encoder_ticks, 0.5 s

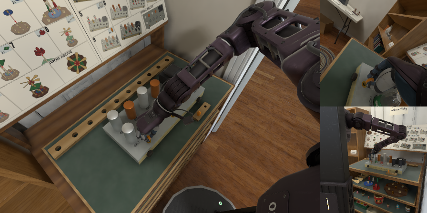R joints 36 76 -76 122 48 -23 12, 364 -217 97, 7 8 -99, 68 73 11, 6, tips 12 27 104, 20 44 106, 5 47 106, -9 36 47, -18 35 43. Torso joints 779. Base. Camera 255 -15 614, 17 -54 -83, -96 -29 -1
2460,2912,1178,3436,2590,1786,2184,6,12,27,104,20,44,106,5,47,106,-9,36,47,-18,35,43,779,0,0,2048

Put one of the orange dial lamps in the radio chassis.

2445,2899,1179,3415,2580,1796,2180,0,13,42,99,18,36,102,4,40,102,-9,36,47,-18,35,42,779,0,0,2048
